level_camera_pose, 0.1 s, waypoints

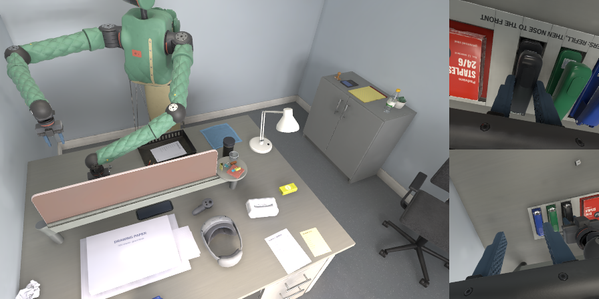R -804 1013 1087, 0 100 0, 91 0 41, 52. L -609 1292 1034, 0 100 0, -91 0 -41, 27. Base. Camera 1345, 5 68 74, 100 -7 0
R299753522500600500591500541052 L348823508500600500409500459027 B500500500

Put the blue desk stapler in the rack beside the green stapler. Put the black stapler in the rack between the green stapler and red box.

R299753522500600500591501541052 L348823508501600500409500459042
